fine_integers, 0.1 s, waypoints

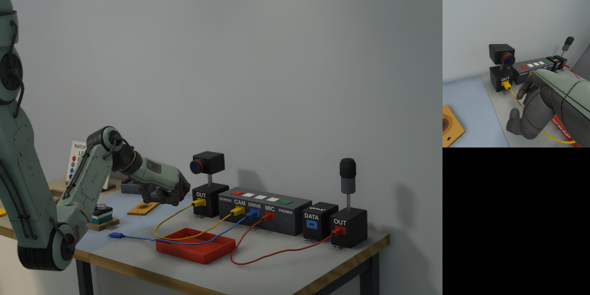R 567 363 68, 22 39 -90, 88 -47 2, 14, tips 22 33 129, 23 80 130, 8 53 90, -13 49 79. Base. Camera -159 -1366 649, 45 86 -23, 88 -47 -6
56680,36293,6845,-24500,-14756,-5865,1430,2227,3315,12876,2306,8042,13044,834,5268,8964,-1345,4851,7949,0,0,0

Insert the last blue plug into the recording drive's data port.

55824,36228,6778,-23707,-15718,-5701,1478,2149,3224,12822,2294,7964,13013,835,5270,8976,-1343,4852,7959,-17,0,0
